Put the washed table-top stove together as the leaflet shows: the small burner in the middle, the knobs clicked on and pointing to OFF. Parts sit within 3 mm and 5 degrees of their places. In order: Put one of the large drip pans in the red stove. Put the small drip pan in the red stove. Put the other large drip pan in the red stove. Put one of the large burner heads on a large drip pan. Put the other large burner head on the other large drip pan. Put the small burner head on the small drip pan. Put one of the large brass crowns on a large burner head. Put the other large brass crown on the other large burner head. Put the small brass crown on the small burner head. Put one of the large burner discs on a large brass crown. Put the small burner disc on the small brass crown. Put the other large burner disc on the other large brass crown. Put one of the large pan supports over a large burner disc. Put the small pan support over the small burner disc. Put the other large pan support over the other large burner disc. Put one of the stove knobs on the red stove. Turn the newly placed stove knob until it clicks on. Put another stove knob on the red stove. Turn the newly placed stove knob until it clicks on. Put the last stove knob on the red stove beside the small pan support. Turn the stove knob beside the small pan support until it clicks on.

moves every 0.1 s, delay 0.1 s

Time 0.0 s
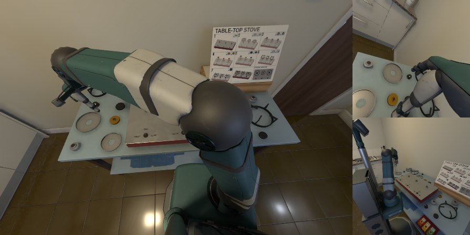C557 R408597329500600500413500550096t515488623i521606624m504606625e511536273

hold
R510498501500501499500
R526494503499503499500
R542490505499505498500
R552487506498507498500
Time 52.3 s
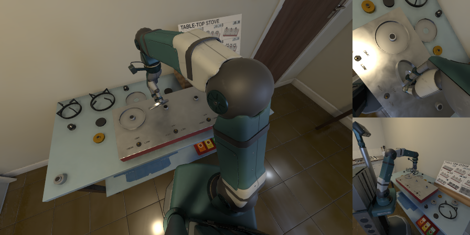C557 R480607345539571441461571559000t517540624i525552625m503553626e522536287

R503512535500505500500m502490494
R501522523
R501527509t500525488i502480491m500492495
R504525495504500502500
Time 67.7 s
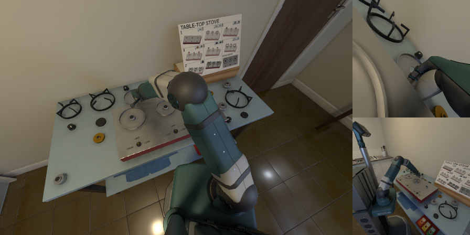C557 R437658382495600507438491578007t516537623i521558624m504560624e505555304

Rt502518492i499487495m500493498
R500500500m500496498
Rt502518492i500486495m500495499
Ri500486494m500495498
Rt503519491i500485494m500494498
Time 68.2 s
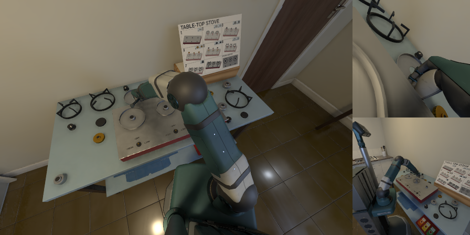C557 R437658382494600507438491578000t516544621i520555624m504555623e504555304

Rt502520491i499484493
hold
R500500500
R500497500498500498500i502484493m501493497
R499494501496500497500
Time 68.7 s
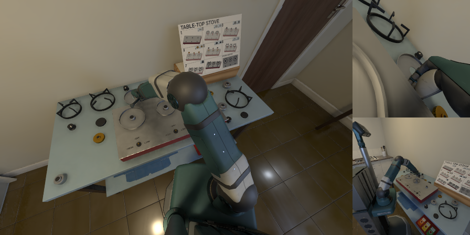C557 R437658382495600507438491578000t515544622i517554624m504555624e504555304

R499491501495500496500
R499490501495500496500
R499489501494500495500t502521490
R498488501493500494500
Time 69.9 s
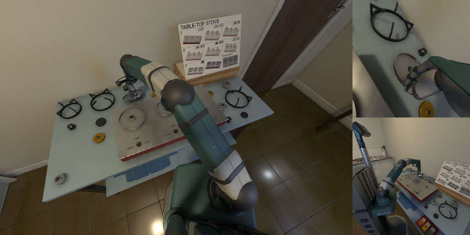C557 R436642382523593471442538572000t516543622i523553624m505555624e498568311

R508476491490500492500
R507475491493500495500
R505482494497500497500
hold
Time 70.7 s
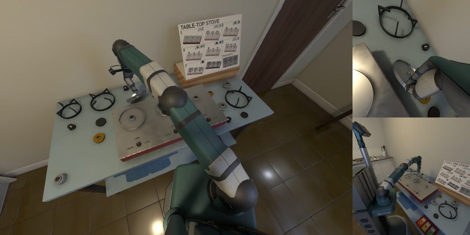C557 R440631378534584458448554566000t515543622i518554624m504554624e496577315

R492526509508500506500
R493522508511500509500
R497517504513500511500
R500516501513500511500
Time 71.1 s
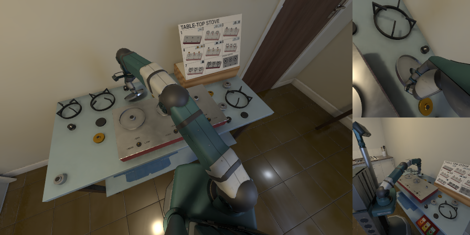C557 R436641382527590466444544570000t515543622i518554624m504554624e497573313

R502516499513500511500
R502516498513500511500
R502516497513500510500
R502516497512500510500
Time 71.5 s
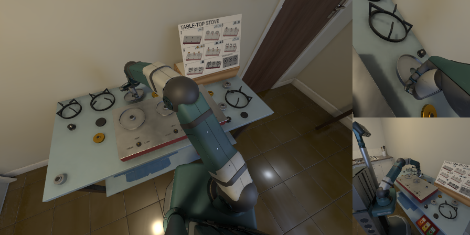C557 R436648383513598483439522576000t515543622i518554624m504554624e502561307

R503514498510500508500
R503513499508500507500
R502511499507500506500
R502509499506500505500
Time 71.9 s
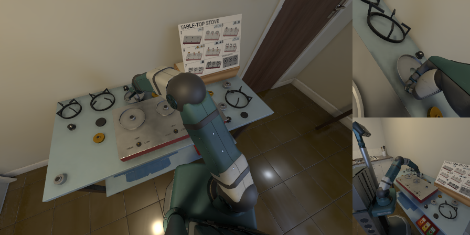C557 R436654382502600498438503578000t515543622i518554624m504553624e504556304

R502508499505500504500
R502507500505500504500t503516493i502486494m500495498
R501505500t501506498i501496498m500498499
Rt500499500i499501500m500501500
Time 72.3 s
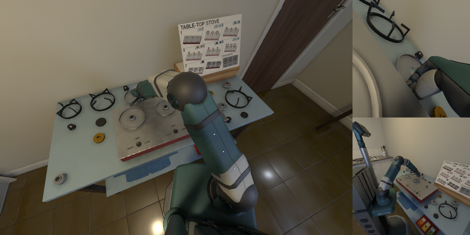C557 R437658382495600506438492578000t515543622i518554624m504554624e504555304

Rt500498500i499502500m500503500
Ri499502500
Rm500501500
hold
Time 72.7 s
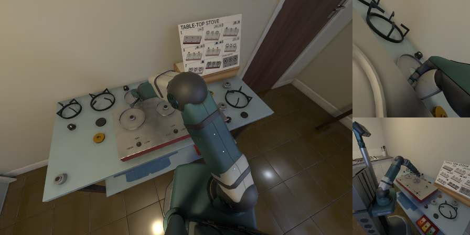C557 R437658383494600507438491578001t515540622i518556624m504556624e504555304

R500500500
R500499501t500496502i503501501m500501501
Rt500499501i503502501
Rt501508497i502496498m500498499
R500500500t502518493i500489496m500494498
Rt502515494i500491497
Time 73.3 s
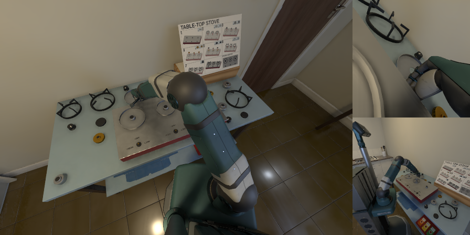C557 R437658383495600507438491578001t515540623i520557624m504557625e504555304

R500501500t501511496
R500501500t502514494i500490496m500496498
R500502500t502520491i499486494m501494497
Rt503521490m501493497
Ri500486494
Rt503521490i500485494m500493497
hold
Ri499485493
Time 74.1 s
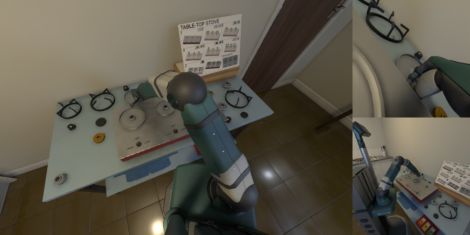C557 R436658383494600507438491578000t516543622i521555624m505554624e504556304

R500501500
R500498500498500498500
R499495500496500497500
R498492501495500496500
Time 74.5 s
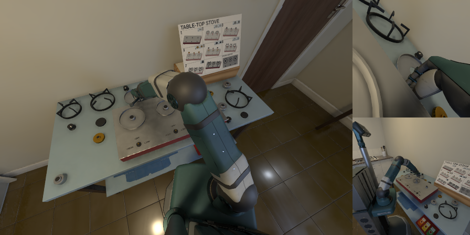C557 R436658383496600505438494578000t516543622i520554624m504554624e504556304

R498489501495500496500
R499489501494500495500
R499487501493500494500
R498485502491500492500
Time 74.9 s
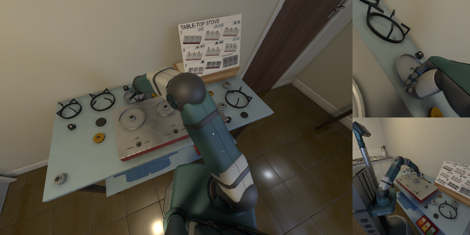C557 R436654383502600497438504578000t516543622i520554624m504554624e504556304

R498483502489500491500
R498483502488500490500
R498483502488500490500
R499483502487500490500
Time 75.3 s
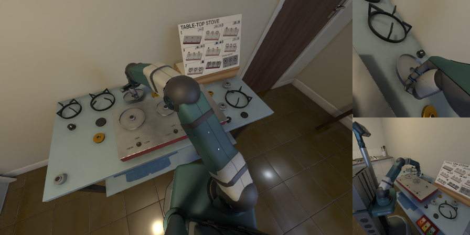C557 R436647383515597481439524576000t516543622i520554624m504554624e502561307

R500483501487500489500
R503482497487500490500
R506481493488500490500
R508477490491500492500
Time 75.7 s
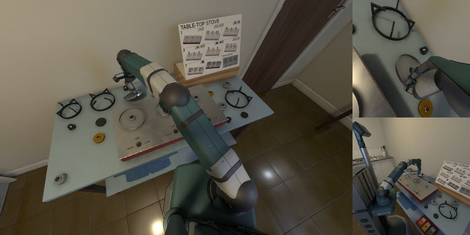C557 R437639382528589464445546570000t516543622i520554624m504554624e497573313

R508475491494500495500
R506482494497500497500
hold
R500500500t502521490m500492496
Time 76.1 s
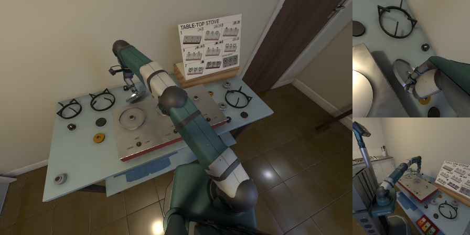C557 R439631379534584458448554566000t516544622i520554624m504554624e495577315

hold
hold
R503493500
R508486499500501500500
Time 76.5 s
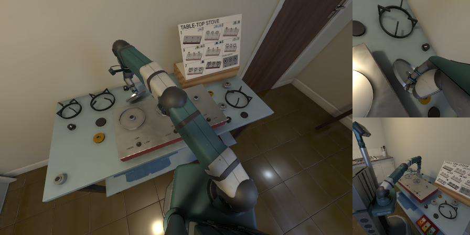C557 R439631379534584457448554566000t515544622i520555624m504554625e495578315

R519482500499503499500
R530483502498504499500
R538484503498505498500t504518491
R541483503498506498500t504518491
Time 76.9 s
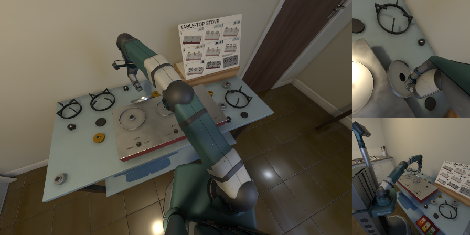C557 R448625379533583455451556567000t514548621i521553623m504551623e500571314

R535485502498506499500t501495504i500501502m500499502
R519492501
Ri500498501
Rt501499501i500496500
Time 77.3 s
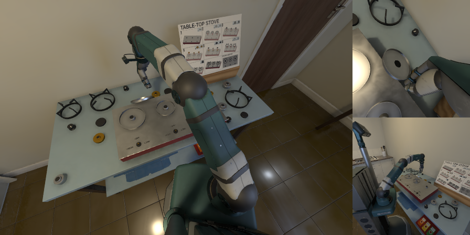C557 R459620379531582451456558569000t514545624i521555626m504551625e507562312

R500500500500500500500t501503499i500497499m501498499
Rt501495501i500508501m501496496
Rt500479503i499523503m502488480
Rt498459502i497539501m502488462
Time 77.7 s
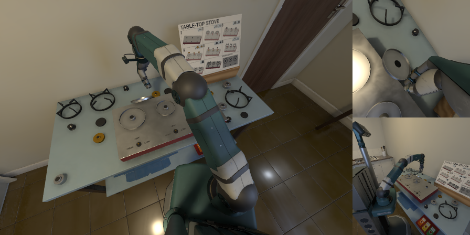C557 R459620379531581451456558569000t516542625i521559627m504548623e507562312

Rt497456499i496539497m502496460
Rt501469497i495527495m500505472
Rt502479496i497514496
Rm500503495
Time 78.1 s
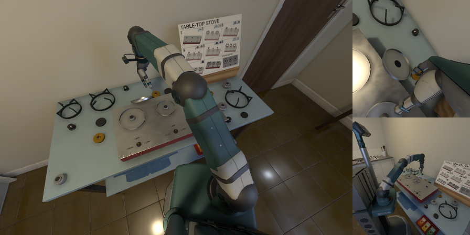C557 R459620379531581451456558569060t514496625i516602625m506542577e507562312

hold
hold
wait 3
B505500507
B514500520
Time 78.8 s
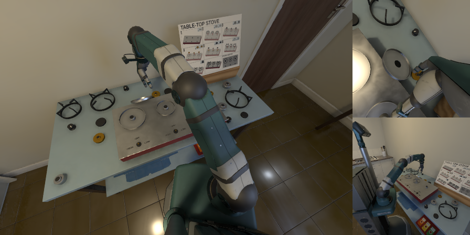C557 R459620379531581451456558569071t515488623i516605624m506544574e507562312

B521501530
R499501501 B518500527
B509500513
R501499499
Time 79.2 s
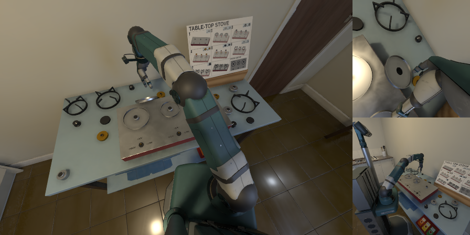C557 R459620379531581451456558569071t515488623i516605624m506544574e507562311

hold
R501500500
hold
hold
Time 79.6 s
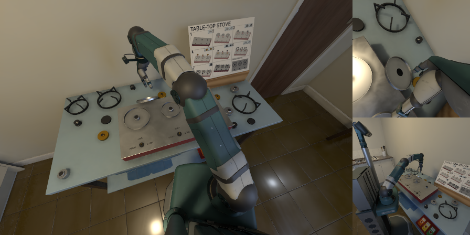C557 R459620379531581451456558569071t515488623i516605624m506544574e507562312

hold
hold
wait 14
R500492500t500508502i500486502
R499484499t500512502i500482502
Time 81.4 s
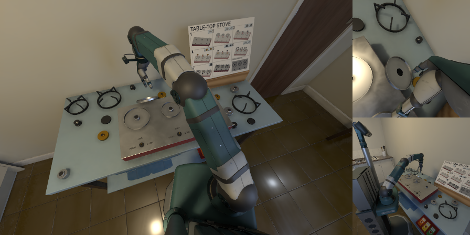C557 R459620379531581451456558569071t515488623i516605624m506544574e507562312

R498480499499502500500t500515501i500485501
R496483498498503499500t500511500i500496500
R494492497498505499500t499508499i499497499
R493501496498505498500t500504500i500491500m500500499
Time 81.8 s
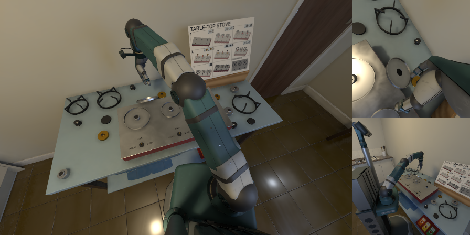C557 R458613379530581450458559569047t516503625i516588626m506544574e506563313

R494510496498504498500t500502500i500498500m499500500
R496516498498503499500t500501500m500500501
R498519499m500500501
R499520499500501500500
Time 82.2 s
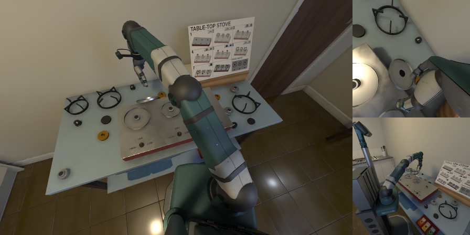C557 R456616377529579446463562570041t515507625i515584626m506544574e504566313

R499520500500501500500
R499520500
R499520500
R499520499
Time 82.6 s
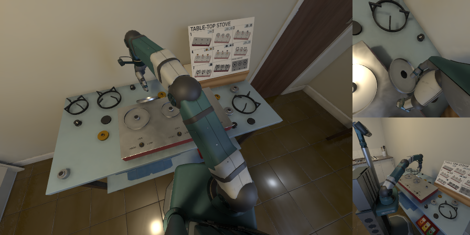C557 R455624377528578445465562570041t515508624i515585625m506544575e504566314

R500520499
R500520500
R500519501
R501517500
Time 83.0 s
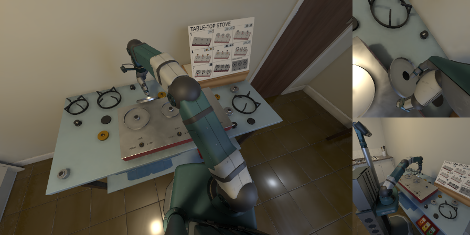C557 R455633377528578445465562570041t515508624i515585625m506544575e504567314

R501510500
hold
R500500500
hold
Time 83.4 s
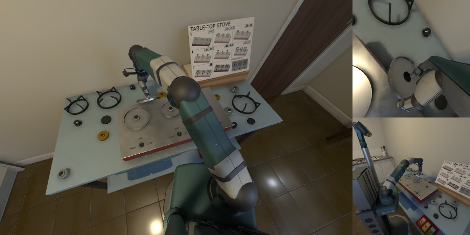C557 R455638377528579445464562570041t515508624i515585625m506544575e504567314

hold
R500502499498500499500
R500504497496499497500
R500506497495499497500
R500506497496499497500
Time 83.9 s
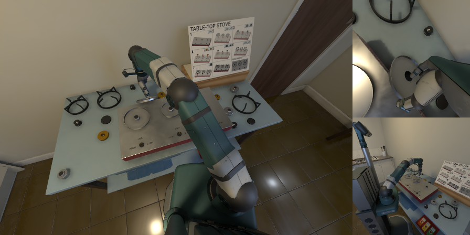C557 R455639376531576442465565568041t515508624i515585625m506544575e503569315

R500506496496499497500
R500506496496499497500
R501506496497499498500
R501505496497499498500
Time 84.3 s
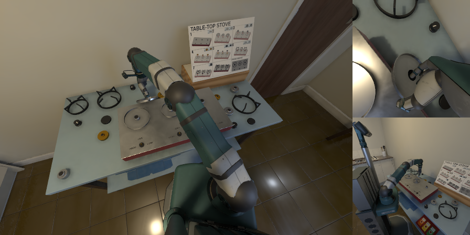C557 R456641375534571439467570563041t515508624i515585625m506544575e501574317

hold
hold
R501500500
Rt500511500i500489500
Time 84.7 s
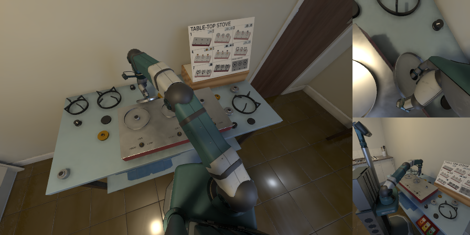C557 R456642374536569437468572562041t515508624i515585625m506544575e500576317

hold
Rt500501500i500498500
Rt500502499i500497499m500500499
Rt501508499i501491499m500500497
Rt501514498i501486498
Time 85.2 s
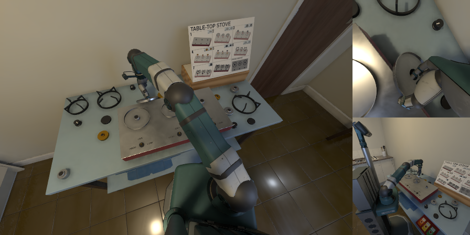C557 R456642374535569437468572562031t515514624i515579625m506544574e500576317

Rm500500497
Rt501516497i501483497m500500497
Rt501516498m500500497
Rm500500497
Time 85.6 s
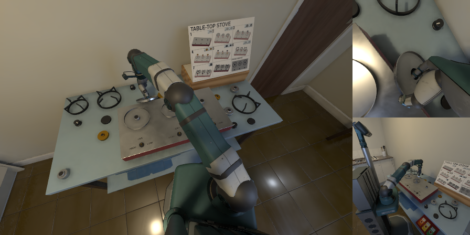C557 R456642374536569437468572561026t515518624i515575625m506544570e500576317

Rt500514498i501487498m500500497
R500496500t500509499i501494500m500500497
R501489500502499501500t499505499i500498500m500500497
R501486500504499503500t500503500i500500501m500500497
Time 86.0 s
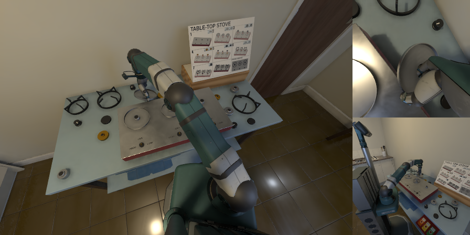C557 R456641374536569437468572561018t515523624i516568624m506544566e500576317

R502488499507500505500t500502500i500501501m500501499
R503492498508500506500t500501500m500501501
R503492498508499506500t500501500i500499500m500500503
R503493499508499506500t501500500i500499500m500499504
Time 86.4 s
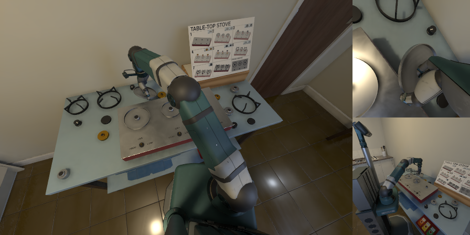C557 R457637374531577444463564567022t515521624i516572626m506545565e504566313

R502493499509500506500m500499504
R503493499509500506500i500500499m500500503
R503492499509499506500m500500502
R503493499508499506500t500499500m500500502
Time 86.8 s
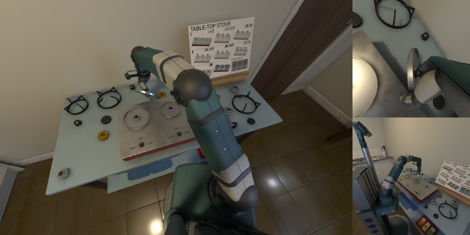C557 R457635374525586455457552574022t515521624i515572625m506544570e508556307

R503494498508499506500i500502500m500500502
R503495498508500505500m500500504
R502496499505500503500
hold
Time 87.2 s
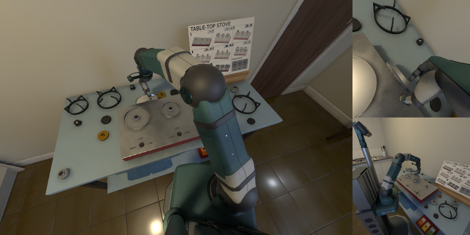C557 R458633373519592465453540579023t515520624i515574625m506543573e512548301

hold
hold
R501490498
R501481497
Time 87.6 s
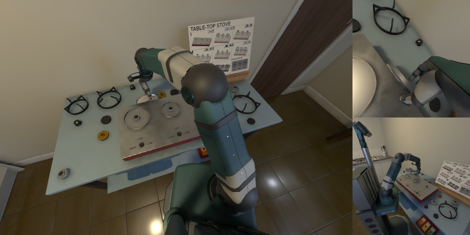C557 R458632373519592465453539579023t515520624i516574625m506543574e513548300

R500477497499501499500
R499480499497503499500
R497488502495505498500
R496494503494506497500
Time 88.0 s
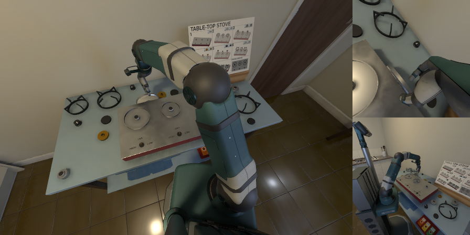C557 R458624373518591463456542579023t515520624i516574625m506543574e514546299

R495498504493506497500
R495499504493506496500
R496499504493506496500
R496499504494506497500
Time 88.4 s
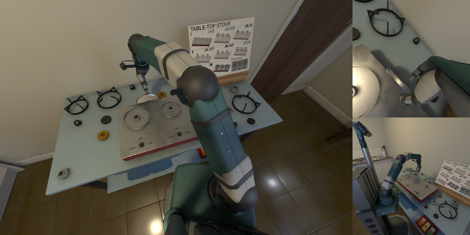C557 R456622374519586452465551578023t515520624i516574625m506543574e510552304

R496499504494506497500
R496499503494506496500
R496499503495506496500
R497499503496505497500
